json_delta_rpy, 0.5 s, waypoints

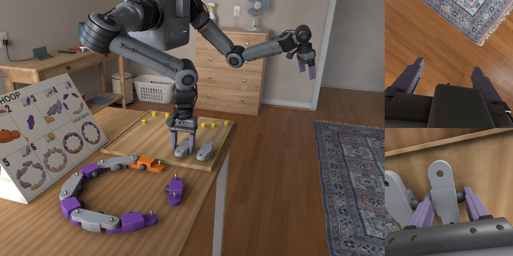R 307 -395 27, 0 0 -100, -99 -13 0, 56. L 639 354 184, 21 28 -94, 57 -81 -11, 94. Base. Camera 762 -1337 561, -37 84 -40, 91 41 2

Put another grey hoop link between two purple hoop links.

{"right": {"position": {"x": 0.6, "y": -1.4, "z": 38.9}, "rotation": {"roll": 0.0, "pitch": -0.1, "yaw": 0.0}, "grip": 0.49}, "base": {"forward": -0.2, "left": 0.1, "turn_left": 0.0}}
